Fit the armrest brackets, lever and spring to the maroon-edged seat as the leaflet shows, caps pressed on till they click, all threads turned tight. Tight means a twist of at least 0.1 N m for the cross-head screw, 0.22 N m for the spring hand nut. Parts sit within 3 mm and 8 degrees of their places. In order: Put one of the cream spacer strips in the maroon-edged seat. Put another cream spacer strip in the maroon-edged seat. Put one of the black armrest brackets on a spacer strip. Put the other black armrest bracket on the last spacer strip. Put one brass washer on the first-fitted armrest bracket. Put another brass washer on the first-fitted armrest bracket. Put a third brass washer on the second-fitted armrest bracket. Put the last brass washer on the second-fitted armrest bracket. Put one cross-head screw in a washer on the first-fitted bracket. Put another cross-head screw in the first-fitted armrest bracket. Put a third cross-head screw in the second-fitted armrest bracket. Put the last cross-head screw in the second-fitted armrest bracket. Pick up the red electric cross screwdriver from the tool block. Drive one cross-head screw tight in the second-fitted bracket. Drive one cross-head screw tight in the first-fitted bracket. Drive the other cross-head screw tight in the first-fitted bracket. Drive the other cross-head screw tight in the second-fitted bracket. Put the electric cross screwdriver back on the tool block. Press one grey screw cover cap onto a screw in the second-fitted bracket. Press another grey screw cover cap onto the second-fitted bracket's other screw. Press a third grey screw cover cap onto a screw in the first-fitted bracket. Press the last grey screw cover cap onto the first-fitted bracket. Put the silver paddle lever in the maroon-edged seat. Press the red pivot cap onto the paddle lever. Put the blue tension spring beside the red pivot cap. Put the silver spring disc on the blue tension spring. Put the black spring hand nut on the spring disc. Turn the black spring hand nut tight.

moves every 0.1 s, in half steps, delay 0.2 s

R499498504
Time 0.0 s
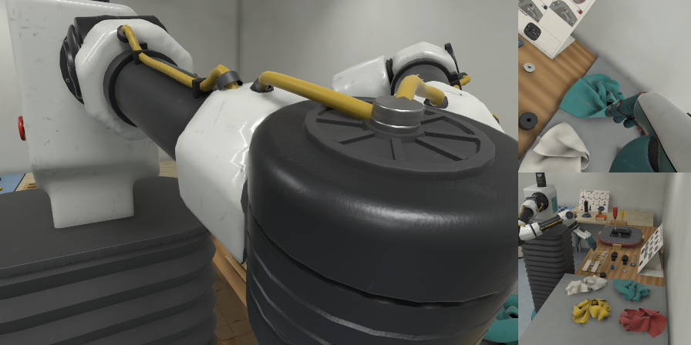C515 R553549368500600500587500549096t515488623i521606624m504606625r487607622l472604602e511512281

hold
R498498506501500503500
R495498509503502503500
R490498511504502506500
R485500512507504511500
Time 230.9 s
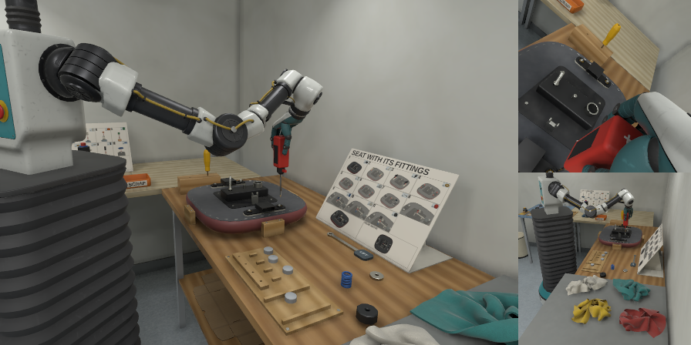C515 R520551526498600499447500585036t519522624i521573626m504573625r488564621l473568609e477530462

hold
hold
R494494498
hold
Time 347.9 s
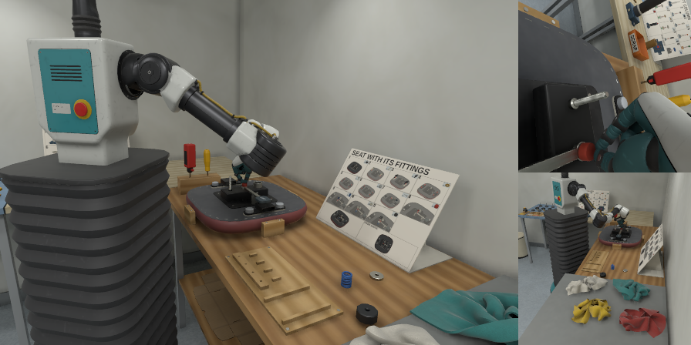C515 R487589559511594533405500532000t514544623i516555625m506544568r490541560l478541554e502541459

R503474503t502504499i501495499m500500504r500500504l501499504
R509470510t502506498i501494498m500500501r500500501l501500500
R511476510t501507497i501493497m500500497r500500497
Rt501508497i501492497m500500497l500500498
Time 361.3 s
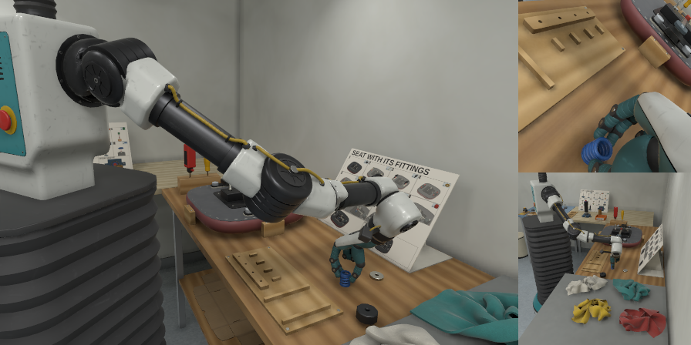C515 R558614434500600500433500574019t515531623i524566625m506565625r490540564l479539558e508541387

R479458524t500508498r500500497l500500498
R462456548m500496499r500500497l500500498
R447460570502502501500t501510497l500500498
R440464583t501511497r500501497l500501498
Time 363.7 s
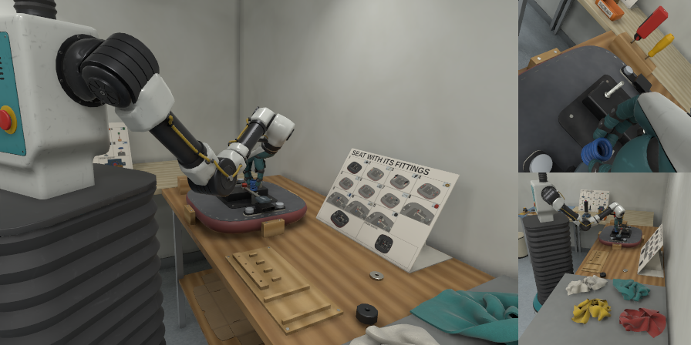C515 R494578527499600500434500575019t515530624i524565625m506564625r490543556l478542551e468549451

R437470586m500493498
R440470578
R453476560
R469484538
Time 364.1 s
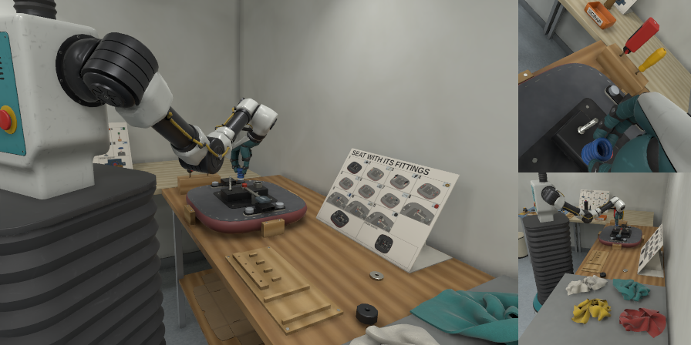C515 R482572545500600500434500575019t515531624i524565625m506564625r490543556l478542551e461537464

R486492516
R494494504t502513496i499492498m499494498
Rt501510497i499493498m499496498
hold
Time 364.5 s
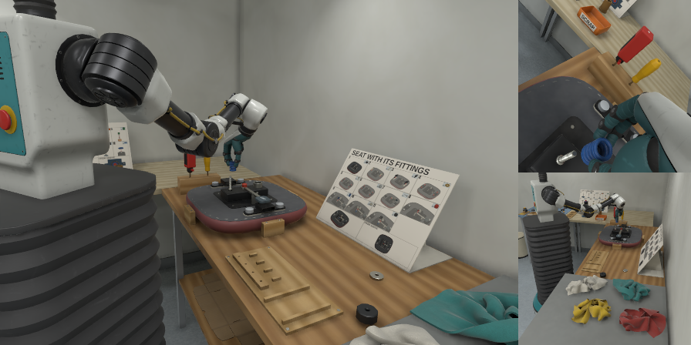C515 R477570553500600500434500575019t515531624i524565625m506564625r490543556l478542551e459532467

hold
R490508492t501511497
R484520486
R485542484
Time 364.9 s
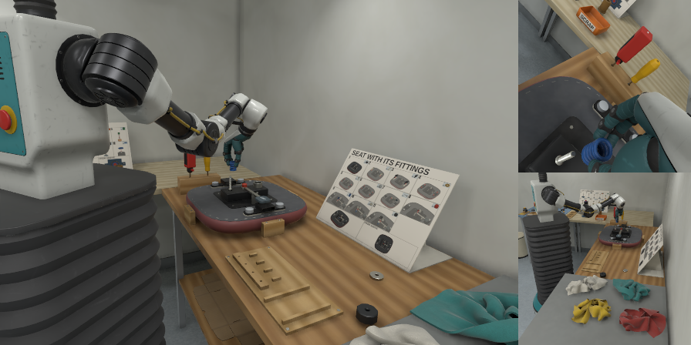C515 R477570553500600500434500575019t515530624i524565625m505564624r490543556l478542551e459533467

R491558490
R494568494
R496562499
R498546499m501496499
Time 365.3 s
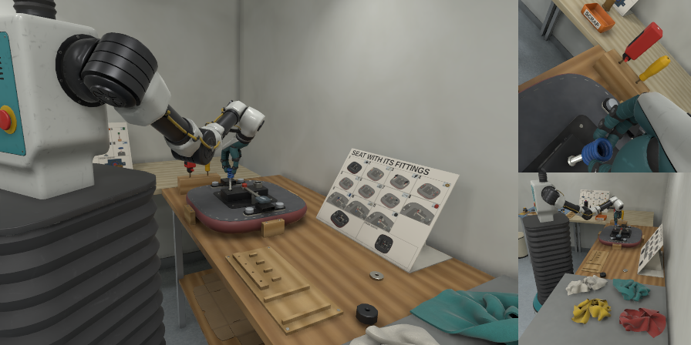C515 R475580550500600500434500575019t515530624i524565625m505564624r490543556l478542551e457538464

R498526499t501512497
Rt501514496i499492498m500495498
R497502497t501511497i499493498m500496498
hold
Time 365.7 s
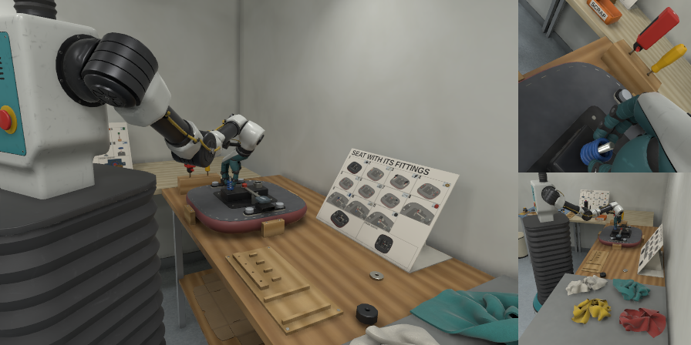C515 R475589550500600500434500575019t515530624i524565625m506564625r490543556l478542551e457539464

Rm500496499
R498496499
Rt500506499i499497500m500498500
Rt499500500i500499500m500500499
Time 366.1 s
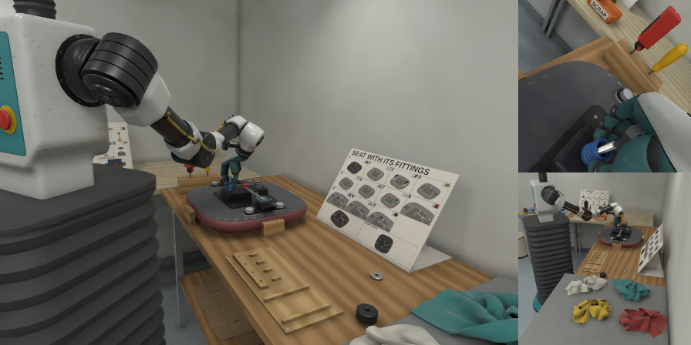C515 R475589550500600500434500575019t515530624i524565625m506564625r490543556l478542551e457539464

Rt500498500i500502500m500502500
Rt500496500i500504500m500504500
Rt500492500i500508500m500508500r500499502l500499501
Rr501497503l501498505
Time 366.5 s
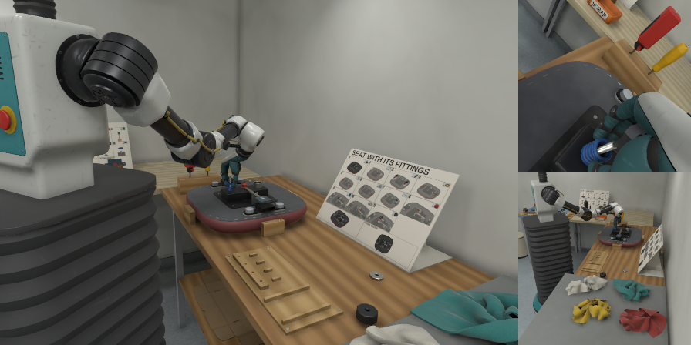C515 R475589550500600500434500575023t515528624i524566625m506566625r490543556l478542551e457539464

Rm500504500r500498506l500499503
Ri500501500r500499504l501498503
R496492499l501498503
R496482499r500500502
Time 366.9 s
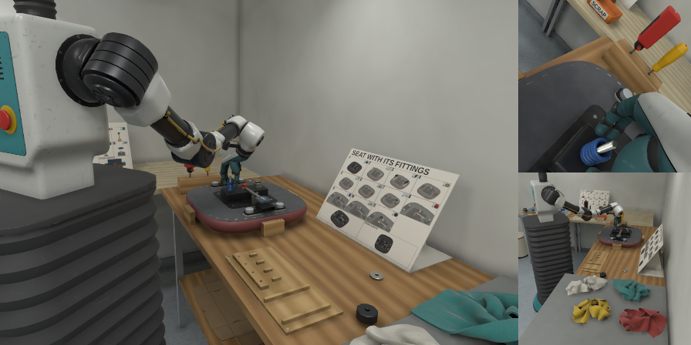C515 R475589550500600500434500575037t514521624i524574625m506573625r490540561l478540555e457539464

R496466499r500500502
R498452499r500500502l500500502
R498448499r500500502
R496458499r500500502
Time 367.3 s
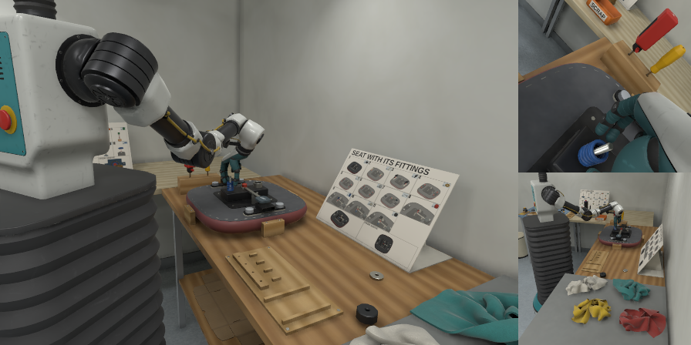C515 R475585550500600500434500575038t515520624i524574625m506573625r490540564l479538558e457539464

R496472499l500501501
hold
hold
hold
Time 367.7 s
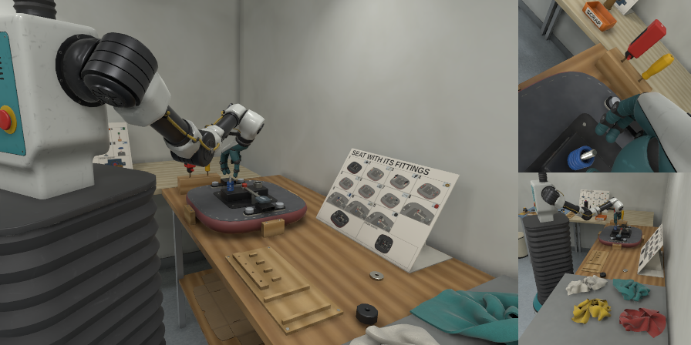C515 R475578550500600500434500575038t515520624i524574625m506573625r490540566l478539559e457538465

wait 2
Rt500497501i499505501m500497499
Rt500487502i497515502m499484488
Rt501476500i494525500m499472468
Rt501473498i494522498m500477459
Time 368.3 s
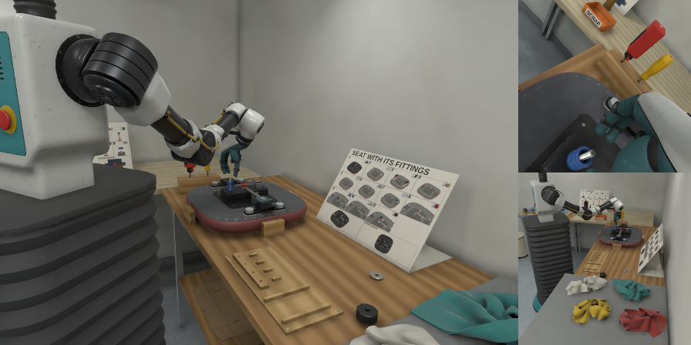C515 R475578550500600500434500575041t514518625i524577626m506570624r490540566l478539560e457538465

Rt500481497i494516496m501490466
Rm501498485
Rt500497499m500499494
Rm500500497
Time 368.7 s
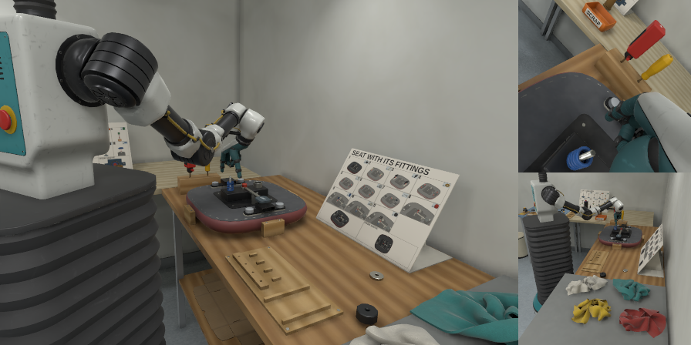C515 R475578550500600500434500575069t515490624i516604624m506544578r490540566l478539560e457538465

hold
hold
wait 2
R509492488500504500500t500515501i500483500
R523486472500510500500t500516500i500482498
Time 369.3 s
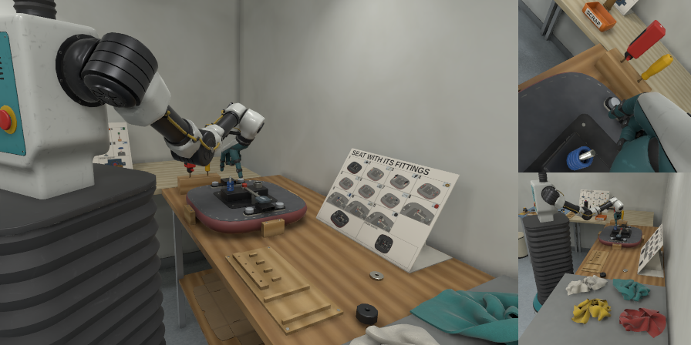C515 R475578550500600500434500575072t515488623i515606623m506544574r490540566l478539560e457538465

R545482450500516500500t500514497i500485493
R562482433500522500500t500510492i501487484
R573496422500524500500t501512485
R576514419498526499500i500497493
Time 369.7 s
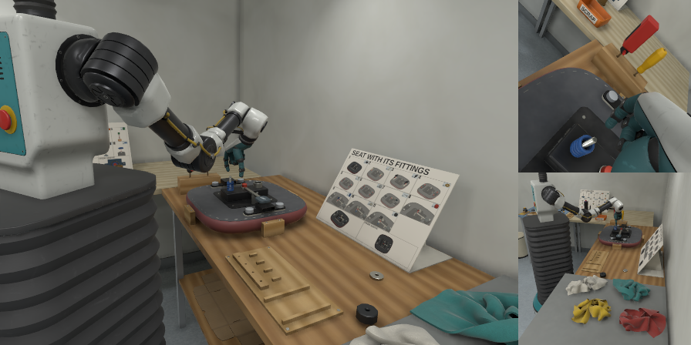C515 R481576544500600501440499580044t515505622i515585619m506544574r490540566l478539560e460546458

R576526419498526499500t500504492i500499498
R578528420500528500500t499500499
R576526419500526500500t500503500i501495498m500500498r500501498l501500498
R578526420500526500500t500502498i500499499m500500499r500501500l501500500
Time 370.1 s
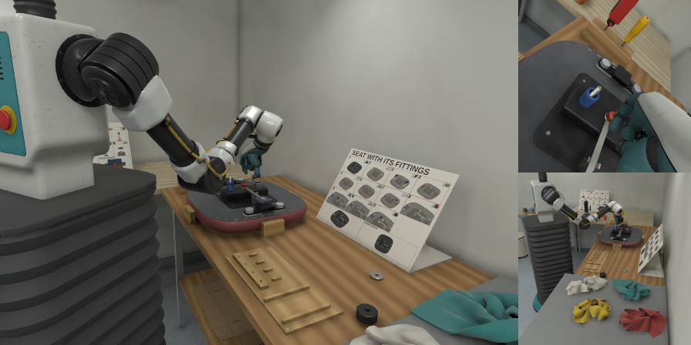C515 R497579527500600500456500590030t516516608i516578608m506544574r490540566l478539560e468556443

R576526419500526500500t501505497i501497499m500500498r500500499l500500499
R576526419500528500500t500499499i499502501m500500501r500500501l500500501
R576526419500528500500i500502501r500500501
R577526422500526500500t500498500
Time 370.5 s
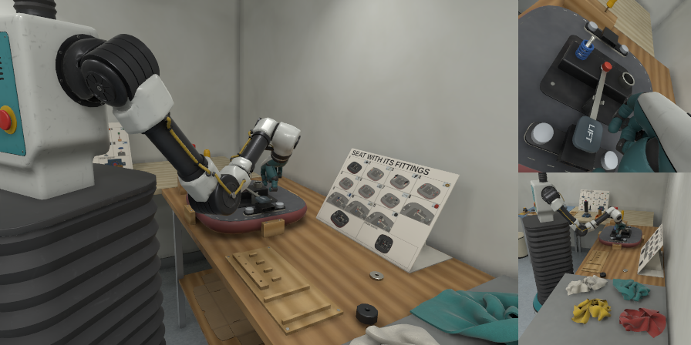C515 R514585510500600501474499597025t516519606i517574607m506544573r490540565l479539559e479561424

R577526422498526499500i500501500
R578526420498528499500
R576526419500528500500
R577526417500526500500
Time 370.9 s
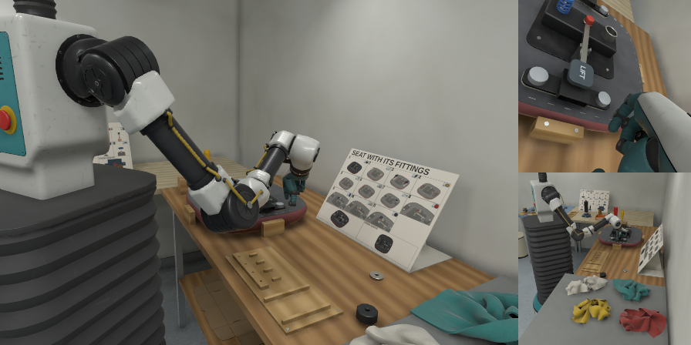C515 R530591494500600500493500600028t516517607i516577608m506544574r490540566l479539560e489560406

R576526419500526500500
R578526420500528500500
R578526420501528498500
R578526420501526498500
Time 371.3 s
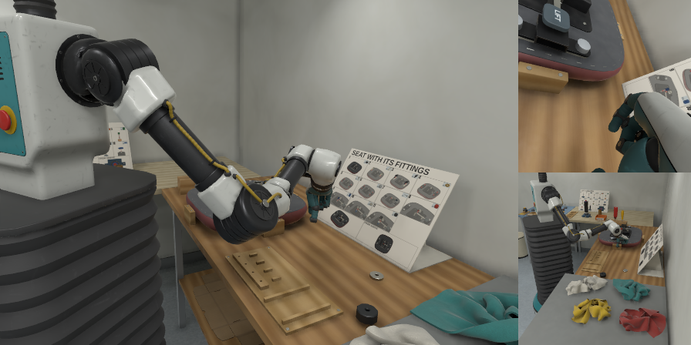C515 R546597477499600500512500599028t516517606i516577608m506544574r490540566l479539560e497554389

R576526419500526500500
R578526420500526500500
R578526420498528499500
R575526421499528497500
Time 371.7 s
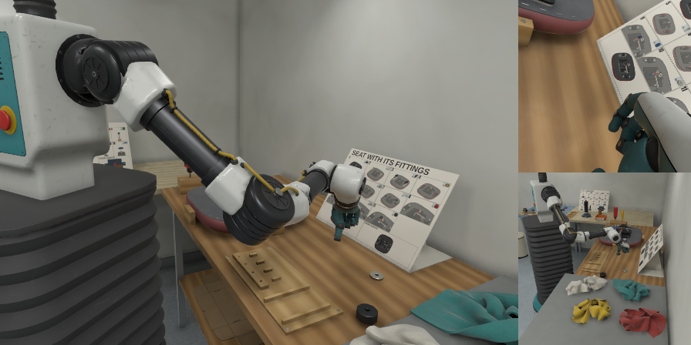C515 R562603461499600500531500595028t516517606i516577608m506544574r490540566l479539560e502547379

R575526423501526498500
R571524426501524498500
R555518443500520500500
R533510463498514499500
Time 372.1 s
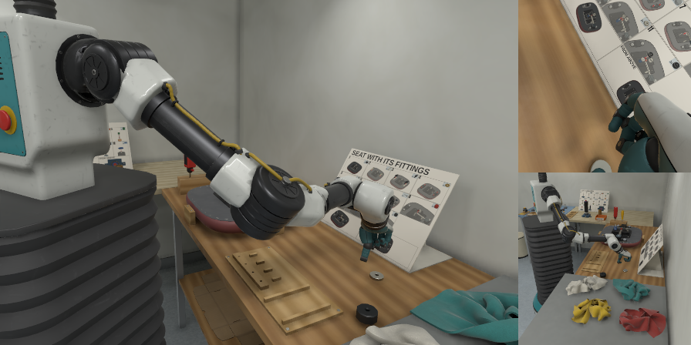C515 R578609445500600501548500588028t516517606i516577608m506544574r490540566l479539560e504543377

R515502482
hold
hold
hold
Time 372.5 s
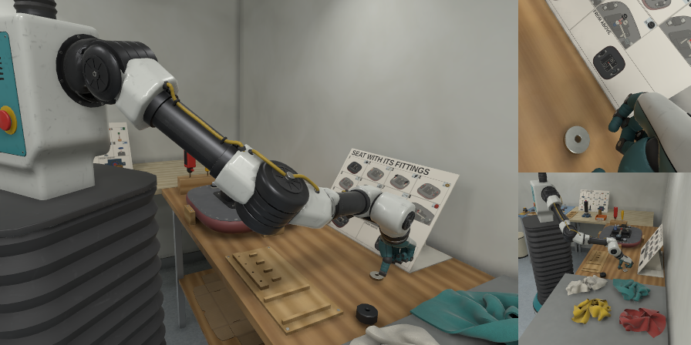C515 R585612437500600500555500583028t516517606i516577608m506544574r490540566l479539560e505542378

R489506513
R483518524
R481532529
R482540526
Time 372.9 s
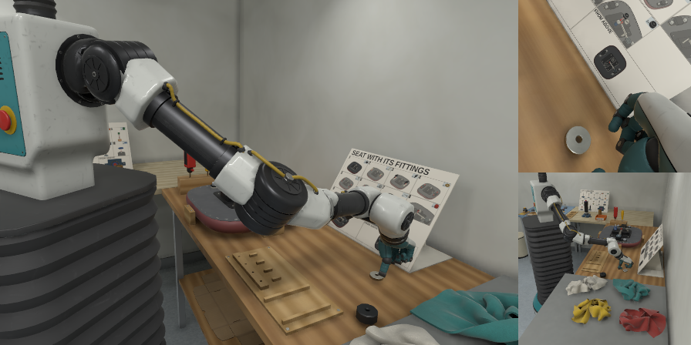C515 R584614440500600500555500583028t516517606i516577608m506544574r490540566l479539560e504544380

R487538519
R493528508
R496512501
R496502499
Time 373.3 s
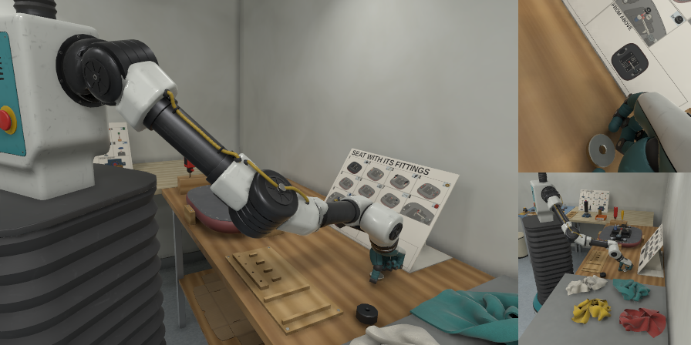C515 R582622444500600500555500583028t516517606i516577608m506544574r490540566l479539560e502549387

hold
hold
Rt501512500i501489501
hold
